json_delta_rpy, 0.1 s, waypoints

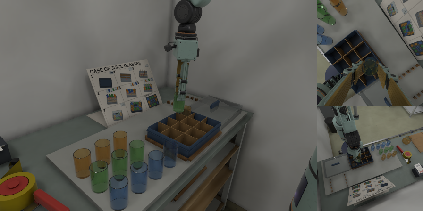R 676 25 1038, 0 0 -100, 71 -71 0, 52. Camera 202 780 1363, 57 -72 -40, -77 -64 5

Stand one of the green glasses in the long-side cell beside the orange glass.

{"arm": {"position": {"x": 0.0, "y": 0.0, "z": -20.0}, "rotation": {"roll": 0.2, "pitch": -0.1, "yaw": 0.0}, "grip": 0.24}}
